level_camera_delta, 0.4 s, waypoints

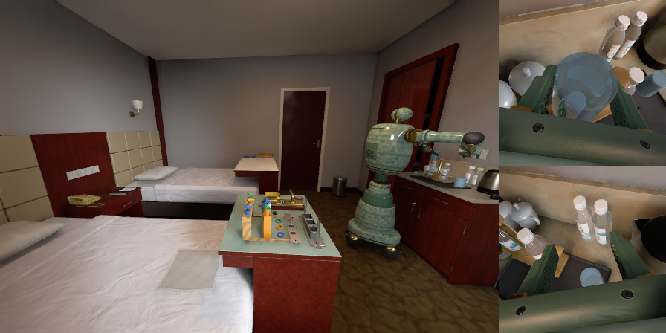R 1879 256 1397, 76 53 39, 46 0 -89, 62. L 1931 285 1706, 65 57 -50, -61 1 -79, 60. Base. Camera 1342, 0 23 97, 100 1 0

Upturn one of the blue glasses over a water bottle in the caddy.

R500500500500500501500 L504500502500500500494
